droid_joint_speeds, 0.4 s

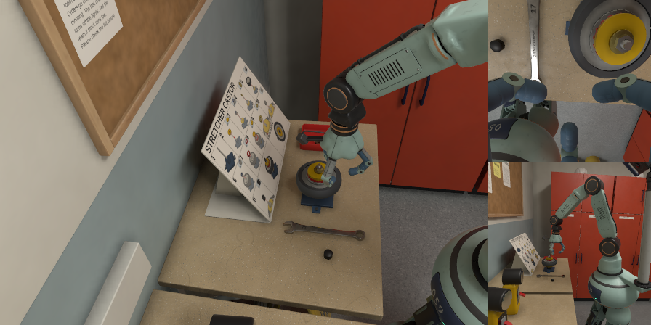R joints 49 10 121 6 44 82, 254 -297 161, 1 -1 -100, -72 -70 0, 46, tips 0 -31 132, 27 16 132, -27 15 133. Torso joints 308. Base. Camera 499 322 886, -2 -70 -71, -98 14 -11

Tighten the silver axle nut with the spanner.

[-0.16, -0.31, 0.44, 0.00, -0.15, -1.60, 0.67, 0.000, 0.000, 0.000, 0.000, 0.000, 0.000, 0.000, 0.000, 0.000, 0.000, 0.000, 0.000, 0.000]
